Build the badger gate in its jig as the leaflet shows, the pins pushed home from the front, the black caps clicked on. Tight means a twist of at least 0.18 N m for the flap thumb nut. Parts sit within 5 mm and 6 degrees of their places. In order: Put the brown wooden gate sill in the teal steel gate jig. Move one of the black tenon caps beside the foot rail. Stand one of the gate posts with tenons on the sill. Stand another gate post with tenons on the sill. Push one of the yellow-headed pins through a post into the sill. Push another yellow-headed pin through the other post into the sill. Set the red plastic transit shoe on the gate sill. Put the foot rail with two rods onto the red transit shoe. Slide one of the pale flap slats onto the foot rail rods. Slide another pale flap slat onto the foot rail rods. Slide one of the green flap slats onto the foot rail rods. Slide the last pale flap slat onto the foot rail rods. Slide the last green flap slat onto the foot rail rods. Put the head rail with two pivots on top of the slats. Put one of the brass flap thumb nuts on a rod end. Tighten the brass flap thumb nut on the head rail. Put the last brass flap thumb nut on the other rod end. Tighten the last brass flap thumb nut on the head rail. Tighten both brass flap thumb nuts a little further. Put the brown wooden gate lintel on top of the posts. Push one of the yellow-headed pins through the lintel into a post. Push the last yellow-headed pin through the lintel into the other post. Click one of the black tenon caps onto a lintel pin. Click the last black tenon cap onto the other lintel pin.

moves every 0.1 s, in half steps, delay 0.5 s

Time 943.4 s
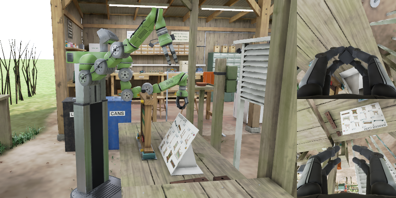C510 R534504577536593500504498600031t518476647i518523647m482524646r482476647e458490614 L571602740500600501592500460004t520509645i518489645m482491646r482512645e497565740

R494456501e500458500 L498454500i502546463m502546461r502454463e504456499
R495458503e502462500 L496456501i502546463m502546461r502454463e504458499
R495460503e504466499 L496458501i502546462m502546460r502454462e504460499
R494466501e503474497 L498464500i502546462m502546460r502454462e504464499
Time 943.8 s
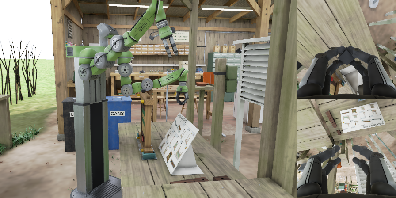C510 R534494577536593500504498600031t518476647i518523647m482524646r482476647e458480614 L571593740500600501592500460004t520509645i518489645m482491646r482512645e497555740

R492474502e505482495 L498472500i502546462m502546460r502454462e502470498
R494484501e503488497 L498480498i502546462m502546460r502454462e502480498
R494492501e502494498 L498488498i502546462m502546460r502454462e502490498
Li502546462m502546460r502454462e504498499
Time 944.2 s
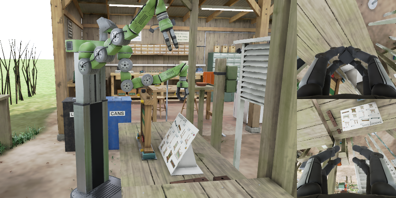C510 R534485578536593500504498600031t518476647i518523647m482524646r482476647e459471614 L571583740500600501592500460004t520509645i518489645m482491646r482512645e497546740

L496496501t496471482i503546462m502546460r503454462
Li503546462m503546460r503454462
Li503546462m503546461r503454462
Li503546463m503546461r503454462
